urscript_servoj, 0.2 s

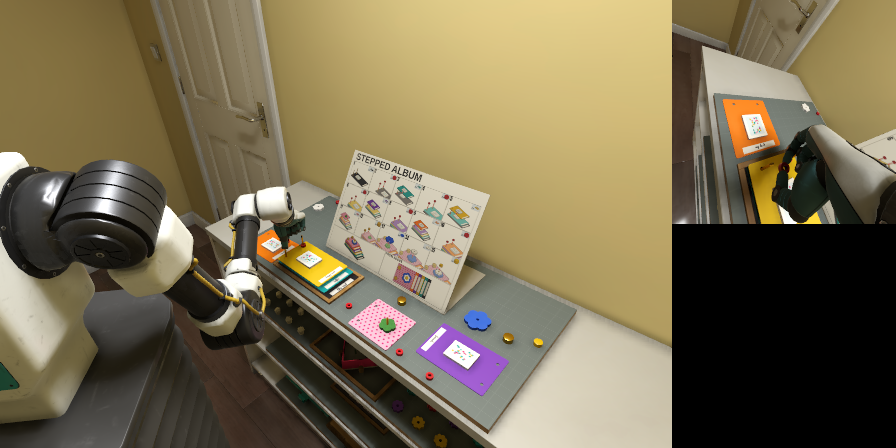R joints 17 9 89 4 -69 7, 537 -298 889, 0 0 -100, 99 -12 0, 3, tips 18 34 105, 19 60 107, 6 44 65, -10 41 58, -21 41 53. Torso joints 440. Base. Camera -392 -430 1558, 83 -1 -56, -6 -99 -8
servoj([0.2883, 0.1496, 1.5577, 0.0678, -1.2003, 0.1219])
rq_move(246)
set_thumb([0.018, 0.034, 0.105])
set_index([0.019, 0.060, 0.107])
set_middle([0.006, 0.044, 0.065])
set_ring([-0.010, 0.041, 0.058])
set_little([-0.021, 0.041, 0.053])
set_torso([0.440])
set_base([0.000, 0.000, 0.0000])

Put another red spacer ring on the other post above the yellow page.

servoj([0.3172, 0.1318, 1.5344, 0.0741, -1.2046, 0.0835])
rq_move(255)
set_thumb([0.018, 0.035, 0.105])
set_index([0.019, 0.057, 0.106])
set_ring([-0.011, 0.042, 0.058])
set_base([0.000, 0.000, -0.0001])
